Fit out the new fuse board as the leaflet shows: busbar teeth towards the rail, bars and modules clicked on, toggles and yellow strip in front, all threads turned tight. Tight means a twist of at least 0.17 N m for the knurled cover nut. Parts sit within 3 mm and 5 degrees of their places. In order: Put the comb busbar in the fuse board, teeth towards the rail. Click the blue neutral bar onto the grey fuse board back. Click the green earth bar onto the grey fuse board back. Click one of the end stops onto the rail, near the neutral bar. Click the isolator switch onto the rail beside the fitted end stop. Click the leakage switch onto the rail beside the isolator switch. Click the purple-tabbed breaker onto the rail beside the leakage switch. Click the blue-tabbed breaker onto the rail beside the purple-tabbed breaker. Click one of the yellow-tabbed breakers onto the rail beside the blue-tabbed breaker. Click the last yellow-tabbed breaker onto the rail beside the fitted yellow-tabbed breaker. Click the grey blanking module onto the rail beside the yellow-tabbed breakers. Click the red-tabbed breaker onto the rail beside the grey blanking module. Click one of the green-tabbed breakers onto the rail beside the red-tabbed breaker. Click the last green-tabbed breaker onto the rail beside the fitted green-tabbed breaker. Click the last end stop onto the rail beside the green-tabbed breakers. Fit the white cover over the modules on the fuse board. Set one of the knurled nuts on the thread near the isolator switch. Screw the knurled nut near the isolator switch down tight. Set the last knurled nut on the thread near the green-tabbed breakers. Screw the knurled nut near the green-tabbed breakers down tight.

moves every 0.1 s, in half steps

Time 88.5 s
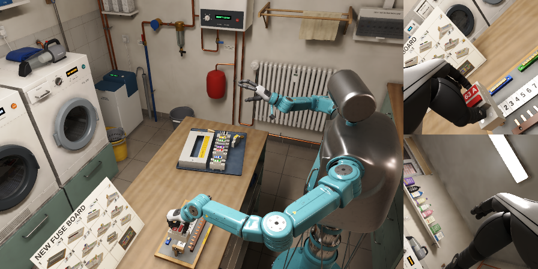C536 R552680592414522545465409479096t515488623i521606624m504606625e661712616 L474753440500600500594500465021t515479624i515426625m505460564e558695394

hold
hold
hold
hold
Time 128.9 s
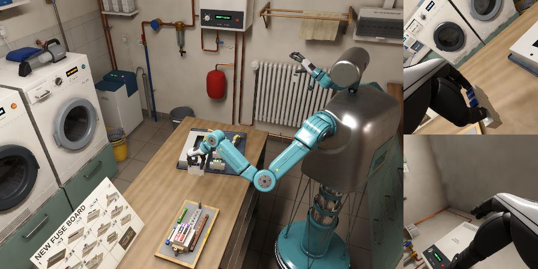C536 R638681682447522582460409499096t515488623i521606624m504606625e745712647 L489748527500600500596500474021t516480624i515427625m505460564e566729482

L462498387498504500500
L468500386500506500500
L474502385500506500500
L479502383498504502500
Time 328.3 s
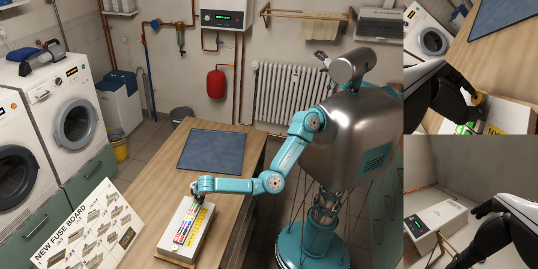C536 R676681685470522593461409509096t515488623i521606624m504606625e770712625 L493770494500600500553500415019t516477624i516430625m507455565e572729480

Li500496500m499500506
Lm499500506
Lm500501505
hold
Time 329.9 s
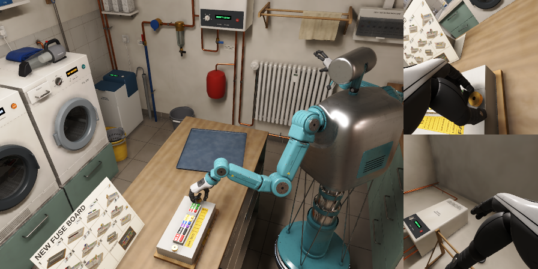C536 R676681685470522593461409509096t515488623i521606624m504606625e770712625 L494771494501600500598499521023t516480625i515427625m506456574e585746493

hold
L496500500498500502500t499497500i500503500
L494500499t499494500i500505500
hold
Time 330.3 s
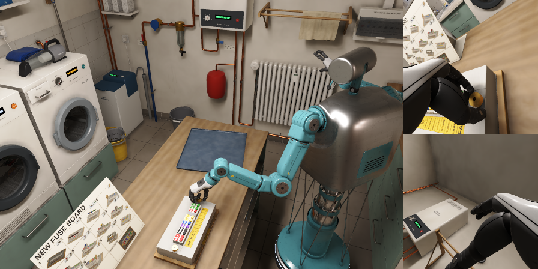C536 R676681685470522593461409509096t515488623i521606624m504606625e770712625 L493771494500600499598500521020t515478625i515429625m506456574e585746493

Lt500495500i500505500
Lt500495500i500505500
Lt500495500i500505500
Lt500500499i500505500
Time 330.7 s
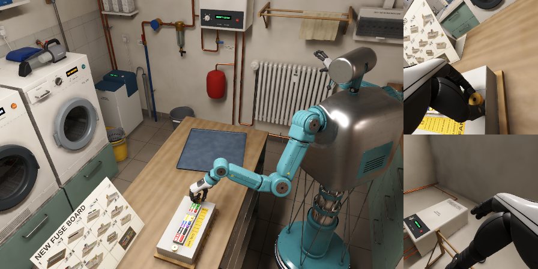C536 R676681685470522593461409509096t515488623i521606624m504606625e770712625 L493771494500600499598500521013t515473625i515434625m506456574e585746493

Lt500501500i500505500
Li500505500
Li500506500
Lt501492498i501507498
L500502500500502500500t502481494i503517493m500500497
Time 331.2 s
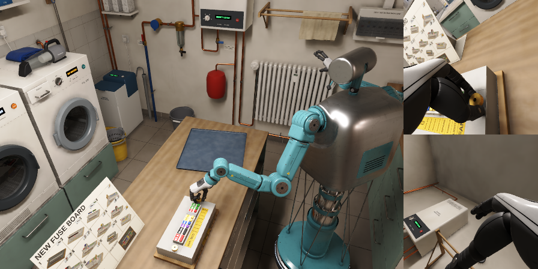C536 R676681685470522593461409509096t515488623i521606624m504606625e770712625 L493771494500600499598500521010t515473624i515439626m506456574e585746493

L502502500500512500500t503470489i505527487
L502500500500522500500t503469488i505528486m500500497
L500500500500528500500i506529486m500500497
L500500500500528500500m500500497
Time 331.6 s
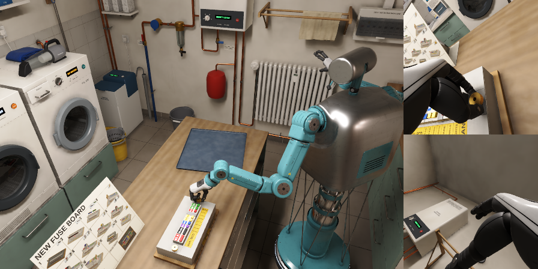C536 R676681685470522593461409509096t515488623i521606624m504606625e770712625 L493771494500600499600500504008t515471624i516440625m506456570e586744490

L500500500502528500500m500500497
L500500498500528500500m500500497
L500500498500528500500
L500500498500528498500m500500497
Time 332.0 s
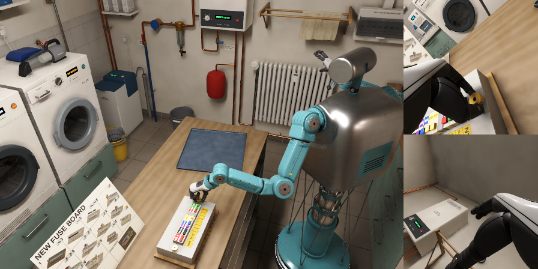C536 R676681685470522593461409509096t515488623i521606624m504606625e770712625 L493771494500600499599500484008t515471624i516440625m506456567e586742486

L500500498500528498500
L500500498500526500500i506529486m500500497
L500500498500516500500
hold
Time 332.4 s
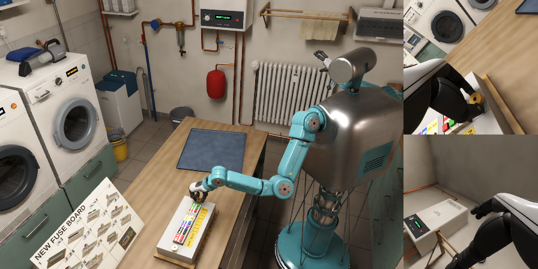C536 R676681685470522593461409509096t515488623i521606624m504606625e770712625 L493771494500600500595500469008t516471624i516440625m506456564e584740483

Lm500499499
hold
L500500498500502500500
L500500498500512500500
L500500498500524500500
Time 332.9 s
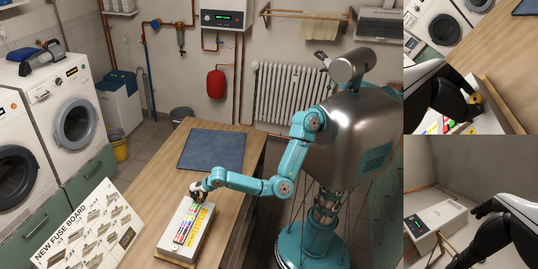C536 R676681685470522593461409509096t515488623i521606624m504606625e770712625 L493771494500600500593500463009t516471624i516440625m506455563e584739482

L500500498500530500500
L500500498500532500500
L500500498498532500500
L500500498498528500500
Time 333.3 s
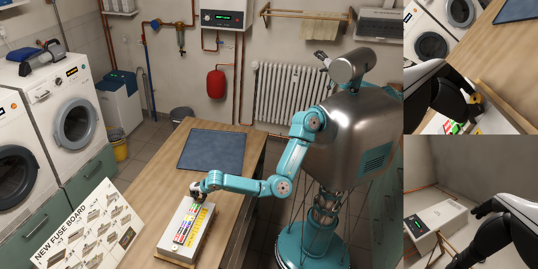C536 R676681685470522593461409509096t515488623i521606624m504606625e770712625 L493771494499600499582500443009t516471624i516440625m506455563e581736480

L500500498500518498500
hold
hold
L500500498500512500500
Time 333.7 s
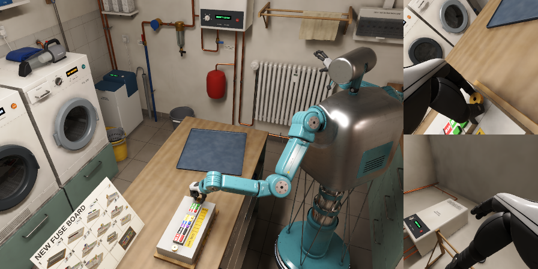C536 R676681685470522593461409509096t515488623i521606624m504606625e770712625 L493771494500600500578500437009t516471624i516440625m506455563e580734479

L500500498500524500500
L500500496498530500500
L502500498498532500500
L500500498498532500500
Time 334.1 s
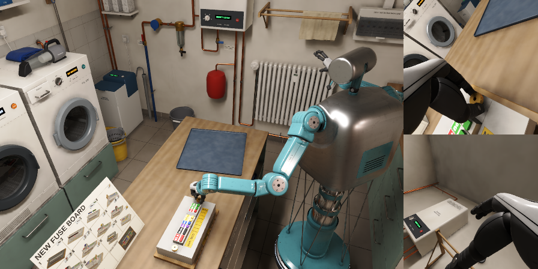C536 R676681685470522593461409509096t515488623i521606624m504606625e770712625 L493771494499600500562500422009t516471624i516440625m506455563e576731479

L500500496500530498500
L500500496500518498500t500471489
hold
hold
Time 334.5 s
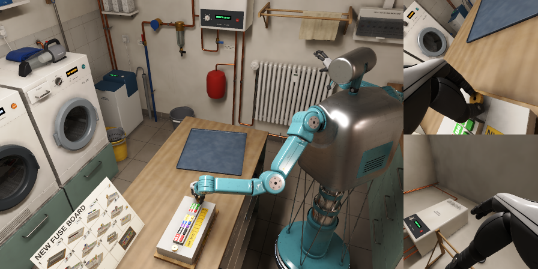C536 R676681686470522593461409509096t515488623i521606624m504606625e770712625 L493771494500600500553500415008t516471624i515439625m506455563e573728479

L500500500500500500500
hold
L500500498
hold
L500500500500500500500
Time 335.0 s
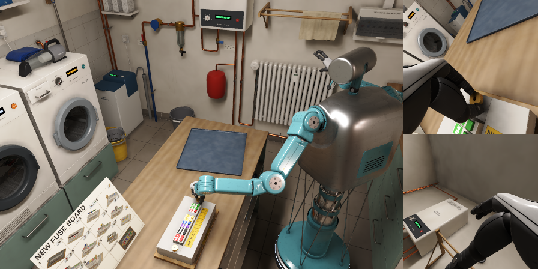C536 R676681685470522593461409509096t515488623i521606624m504606625e770712625 L493771495500600501553501415009t515471624i515440625m506455563e573728479

hold
hold
hold
Lt501472490i505528487
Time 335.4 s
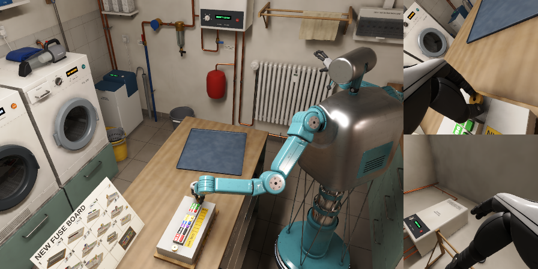C536 R676681685470522593461409509096t515488623i521606624m504606625e770712625 L493771495500600501553501415009t515471624i516440625m506455563e573728479

Lt500486496i502514495
Lt501500500i499500500
Lt500501500i499499500
Lt501501500i500498500
Lt500501500i500498500
Lt500503500i500497500
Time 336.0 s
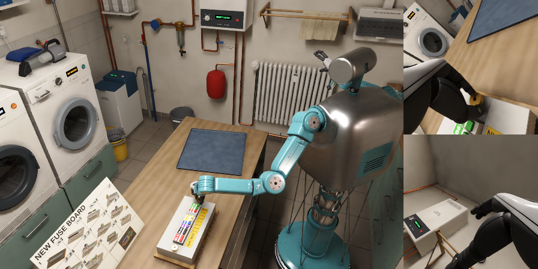C536 R676681685470522593461409509096t515488623i521606624m504606625e770712625 L493771495500600501553501415013t515474624i515437626m506455563e573728479

Lt500509500i500489500m500499503
Lt500508500i500487499m500502507
Lt501504500i500492500m500501504
Li500498500m500500506
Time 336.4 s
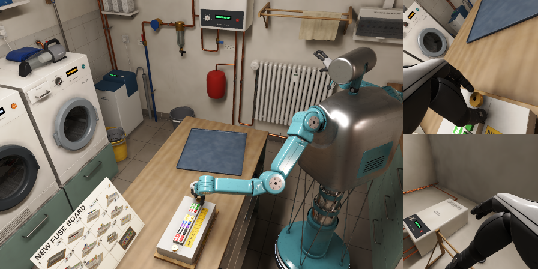C536 R676681685470522593461409509096t515488623i521606624m504606625e770712625 L493771495500600501553501415025t515481624i515425625m506456568e573728479

Lt500499500m500500505
Lm500500505
hold
hold
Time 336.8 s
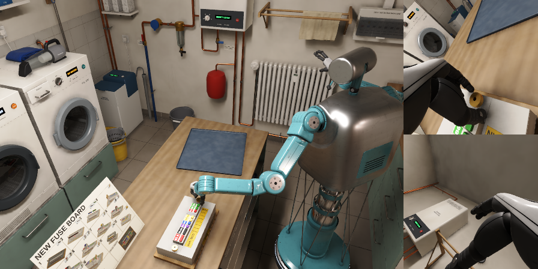C536 R676681685470522593461409509096t515488623i521606624m504606625e770712625 L493771495500600501553501415024t515480624i515426625m506456573e573728479

L502500496498466500500m500500501
L503500494496432500500
L503498494498418500500
L500500498500418500500
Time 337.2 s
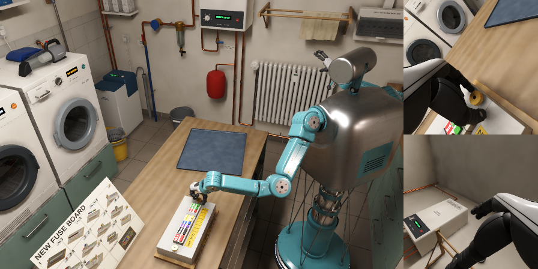C536 R676681685470522593461409509096t515488623i521606624m504606625e770712625 L494770493501600499582499442024t515480624i515426625m506456574e581734479

L500500500500418502500e533542530
L500500502500418502500
L500500502500418502500
L500500500500422502500
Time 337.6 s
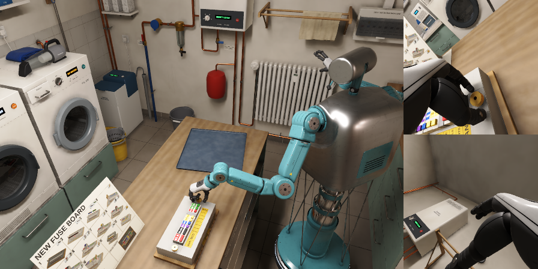C536 R676681685470522593461409509096t515488623i521606624m504606625e770712625 L493770494500600499600500499024t515480624i515426625m506456574e586742486

L500500500500450500500
hold
hold
hold
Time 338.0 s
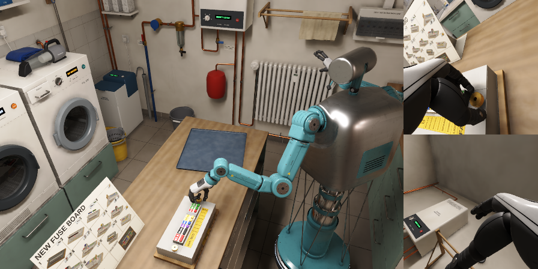C536 R676681685470522593461409509096t515488623i521606624m504606625e770712625 L493770494500600499598500521024t515480624i515426625m506456574e585745491

Lt500497500i500503500
L500500502502502500500t500495500i500505500
hold
Lt500496500i500505500
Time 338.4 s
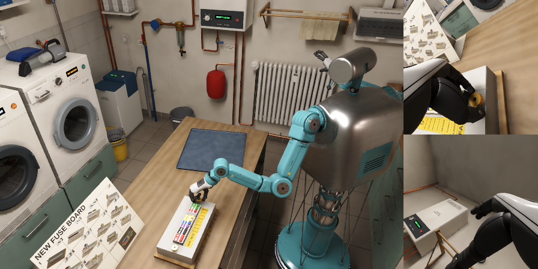C536 R676681685470522593461409509096t515488623i521606624m504606625e770712625 L493770494500600500598500520017t515476624i515431625m506456574e585745490

Lt500496500i500505500
Lt500496500i500505500
Lt500496500i500505500
Lt500501500i500505500
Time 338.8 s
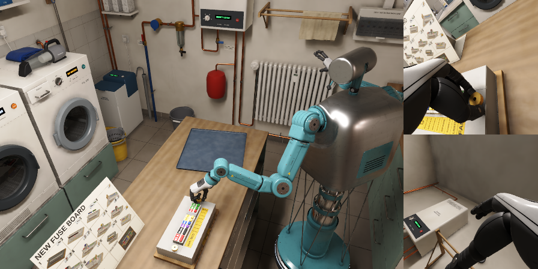C536 R676681685470522593461409509096t515488623i521606624m504606625e770712625 L494770494500600500598500520012t515473625i516436626m506456574e585745490

Li500506500
Lt501493498i501506498
Lt502480495i503517494m500500497
Lt503470490i505526488
L500500502500510500500t503469488i505528486m500500497
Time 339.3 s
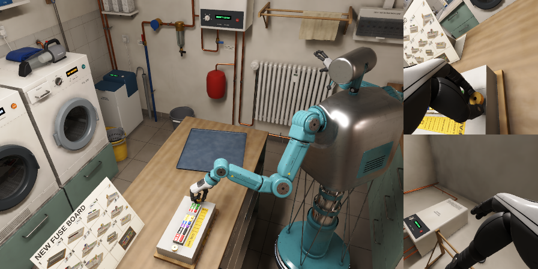C536 R676681685470522593461409509096t515488623i521606624m504606625e770712625 L494771494500600500598500520008t514470624i515439625m507456572e585745490

L500500502500522502500t504470488i506529486m500500497
L500498502500528500500m500500497
L500498504500530500500m500500497
L499498506502530500500m500500497
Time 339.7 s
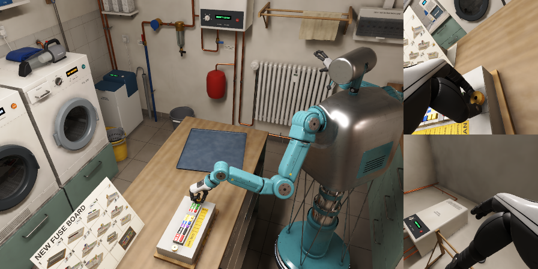C536 R676681685470522593461409509096t515488623i521606624m504606625e770712625 L493771493500600499600500500006t512469623i516440625m507456568e586743487

L500498504502530500500
L500498504500530500500t507472489m500500497
L500498504500528500500
L502498504500528500500t507472489m500500497
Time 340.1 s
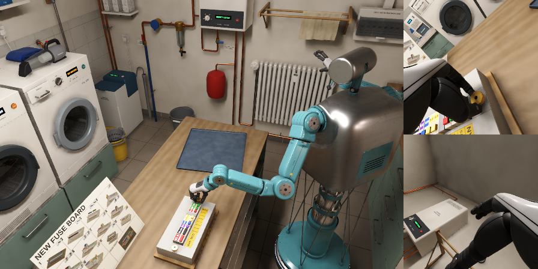C536 R676681685470522593461409509096t515488623i521606624m504606625e770712625 L493771493500600499598500479006t513469623i516440625m507456565e586740483

L502498504500528500500
L502498504502518500500
Lt507472489m500499498
hold
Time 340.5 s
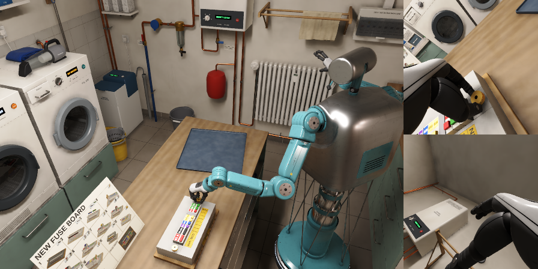C536 R676681685470522593461409509096t515488623i521606624m504606625e770712625 L493771493500600500595500469006t514468624i516440625m507455563e585738481

hold
L501498506500514500500
L501498506500528500500
L501498506500532498500
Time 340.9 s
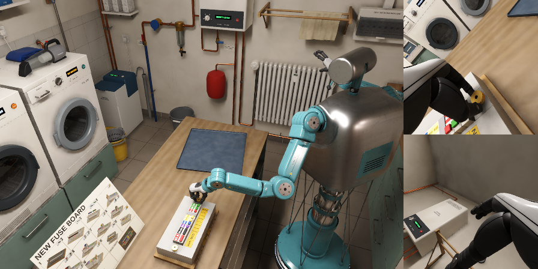C536 R676680685470522593461409509096t515488623i521606624m504606625e770712625 L493771493499600500591500458006t514468624i516440625m507455562e584737480

L503498506500532498500
L504498504500532500500
L504498504500530500500
L504498504500520500500
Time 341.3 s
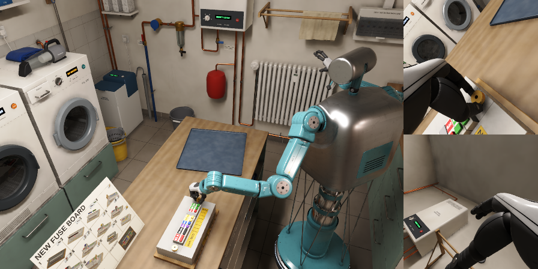C536 R676681685470522593461409509096t515488623i521606624m504606625e770712625 L493771493499600499580500440006t514468624i516440625m507455562e581734478

hold
hold
L506498505500514498500
L506498505500526498500
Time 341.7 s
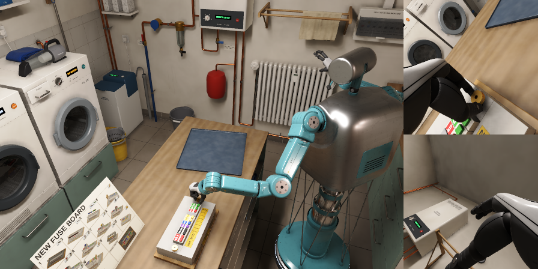C536 R676681685470522593460409509096t515488623i521606624m504606625e770712625 L493771493499600499575500434006t514468624i516440625m507455562e580733478

L504498504500532498500t507473489i506527488
L506498505500534498500
L506498505500534500500
L506498505500530500500i506528487
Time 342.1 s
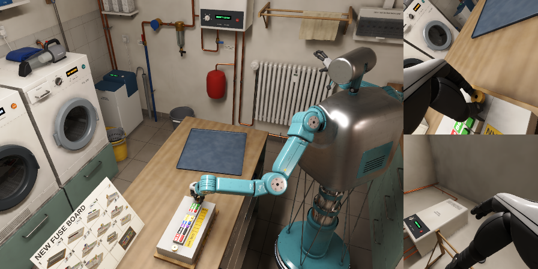C536 R676681685470522593460409509096t515488623i521606624m504606625e770712625 L492771493499600500558500418006t515468624i515439625m507455562e575729478

L506498503500518498500
L506498503500508498500
hold
hold
L502498500500500500500
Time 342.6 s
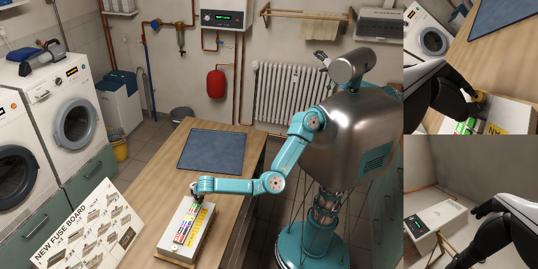C536 R676681685470522593460409509096t515488623i521606624m504606625e770712625 L492771493499600500553500415006t516468624i515439625m507455562e573727478

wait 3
L502498500500500500500
hold
Lt503473489
hold
Lt502474489i505526488
Lt501487496i502513495
Lt500501500i499500500
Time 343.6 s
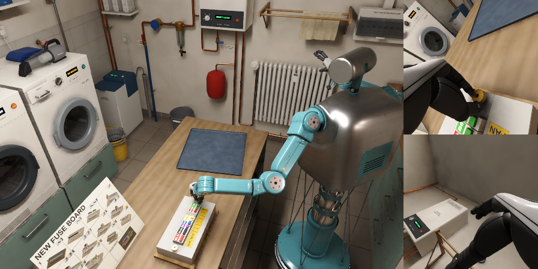C536 R676681685470522593461409509096t515488623i521606624m504606625e770712625 L492770493499600500554500416006t517468624i516439625m507455562e573727478

Li500499500
Lt501502500i500499500
Lt501502500i500499500
L500500500t501503500i500498500
Lt499509500i500491500m500500502
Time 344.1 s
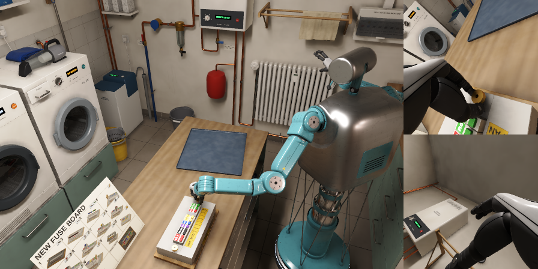C536 R676681685470522593461409509096t515488623i521606624m504606625e770712625 L492770493499600500553500415011t517471624i515436625m507455562e573727478

Li500488499m500502507
Lt498507500i500492500m500501506
Li500497500m500502508
Lm499500506
